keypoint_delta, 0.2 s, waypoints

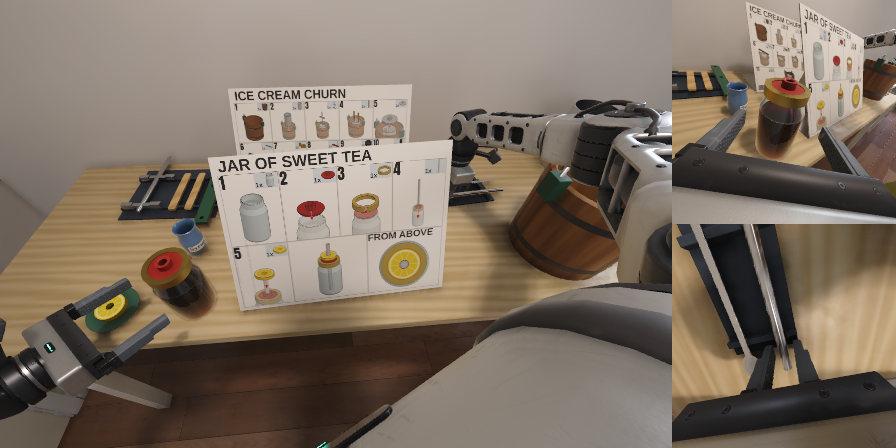R 284 516 541, 0 100 0, 17 0 -99, 26. L -320 427 195, 56 20 80, 82 0 -57, 102. Base. Head -29 49. Camera 537, 0 76 65, 100 0 0

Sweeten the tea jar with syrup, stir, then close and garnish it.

R500500500 B500500500
